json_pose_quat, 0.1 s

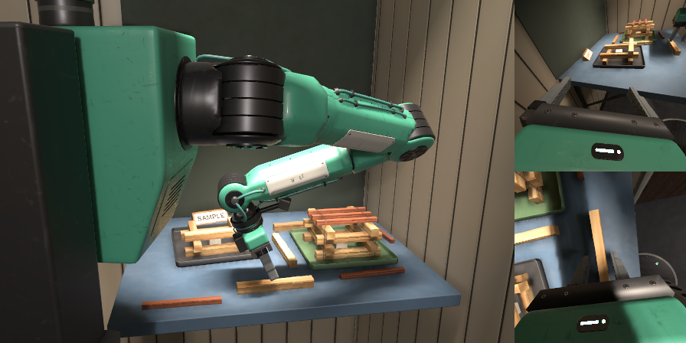R 334 -272 54, 14 -37 -92, -96 -27 -4, 40. L 446 243 113, 57 -79 -24, -81 -49 -30, 110. Base. Camera -540 -314 510, 96 8 -25, 8 -100 0
{"right": {"position": [0.334, -0.272, 0.054], "rotation": [0.106, 0.778, -0.595, 0.172], "gripper": 0.040}, "left": {"position": [0.446, 0.243, 0.113], "rotation": [0.190, 0.635, -0.465, 0.587], "gripper": 0.110}, "base": [0.000, 0.000, 0.000]}

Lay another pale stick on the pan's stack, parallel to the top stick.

{"right": {"position": [0.336, -0.273, 0.045], "rotation": [0.107, 0.775, -0.599, 0.171]}, "left": {"rotation": [0.190, 0.634, -0.466, 0.587]}}
